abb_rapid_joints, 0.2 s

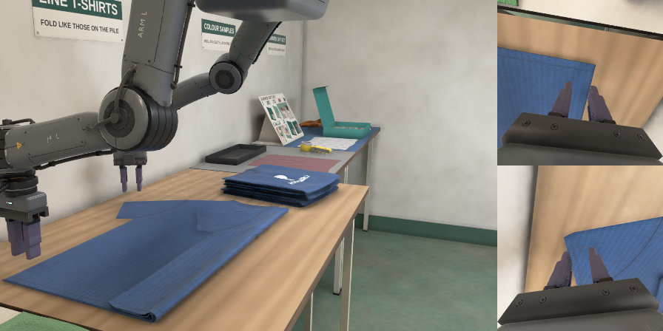R joints 31 11 -21 46 -52 -64 -61, 536 -221 59, 0 0 -100, -84 -54 0, 33. L joints 2 8 2 80 -47 -80 -45, 414 261 55, 0 1 -100, 100 0 0, 32. Torso joints 635. Base. Camera -364 853 423, 41 -89 -21, -91 -42 0
T_ROB_R: MoveAbsJ [31.3,11.5,-20.8,46.3,-51.6,-64.0,-61.2], vmax, fine, tool0;
T_ROB_R: g_MoveTo 33.2;
T_ROB_L: MoveAbsJ [2.2,8.1,1.8,80.5,-47.5,-79.5,-45.0], vmax, fine, tool0;
T_ROB_L: g_MoveTo 31.8;
Set_torso [635.3];
Set_base [0.0,0.0,0.0];

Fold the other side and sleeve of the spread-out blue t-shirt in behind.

T_ROB_R: MoveAbsJ [32.1,11.2,-22.7,43.0,-48.4,-61.5,-63.3], vmax, fine, tool0;
T_ROB_L: MoveAbsJ [2.5,9.5,-0.6,78.4,-45.5,-77.0,-44.9], vmax, fine, tool0;
